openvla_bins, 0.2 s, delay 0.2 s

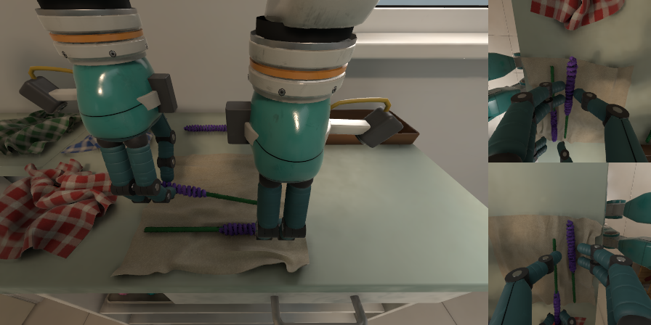R 32 55 224, 0 73 68, -1 68 -73, 23, tips 0 -21 145, 12 20 146, -12 20 146. L -108 25 243, -1 75 66, 1 -66 75, 12, tips 0 14 145, 12 -15 146, -12 -14 146. Base. Head 0 42. Camera 1049, 0 -74 -67

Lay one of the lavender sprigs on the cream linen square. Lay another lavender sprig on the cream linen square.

144 125 126 128 128 128 50 128 128 128 128 128 128 128 128 128 129 135 125 128 128 128 0 128 128 128 128 128 128 128 128 128 128 128 128 128 128
